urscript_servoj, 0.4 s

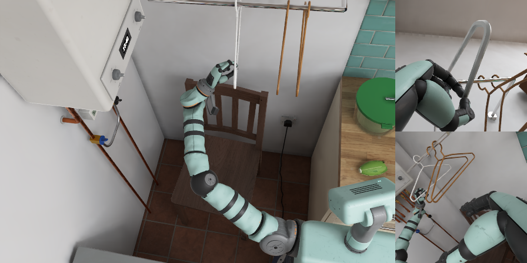R joints 111 69 -17 103 -85 84 -99, 325 -74 1426, -35 91 -21, 93 32 -15, 81, tips 13 -10 103, 18 89 104, 3 90 105. L joints -22 124 33 61 47 77 64, 525 427 1396, 57 -82 3, -3 -5 -100, 0, tips 15 -30 90, 16 -45 92, 5 -37 53. Torso joints 177. Camera -244 299 2356, 46 19 -87, 20 -97 -11
servoj([1.9377, 1.2068, -0.2998, 1.7922, -1.4763, 1.4659, -1.7217]) # right
rq_move(0) # right
set_thumb([0.013, -0.010, 0.103]) # right
set_index([0.018, 0.089, 0.104]) # right
set_middle([0.003, 0.090, 0.105]) # right
servoj([-0.3879, 2.1715, 0.5730, 1.0696, 0.8141, 1.3503, 1.1134]) # left
rq_move(255) # left
set_thumb([0.015, -0.030, 0.090]) # left
set_index([0.016, -0.045, 0.092]) # left
set_middle([0.005, -0.037, 0.053]) # left
set_torso([0.177])

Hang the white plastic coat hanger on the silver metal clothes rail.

servoj([-0.4459, 2.1874, 0.5752, 1.0610, 0.8397, 1.3960, 1.0638]) # left
rq_move(254) # left
set_thumb([0.017, -0.049, 0.079]) # left
set_index([0.020, -0.028, 0.077]) # left
